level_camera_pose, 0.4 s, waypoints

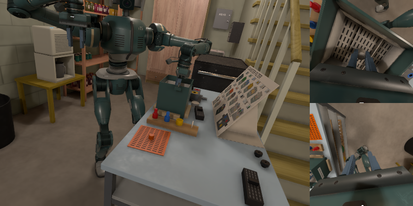R -322 117 808, 0 100 0, -100 0 5, 38. L 158 300 952, -12 99 0, 4 0 100, 21. Base. Camera 433, 5 39 92, 99 -13 0
R420529452500600500400500505038 L539575488488599500504500600021 B500500500

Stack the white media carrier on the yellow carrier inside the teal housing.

L539575488488599500503500600036
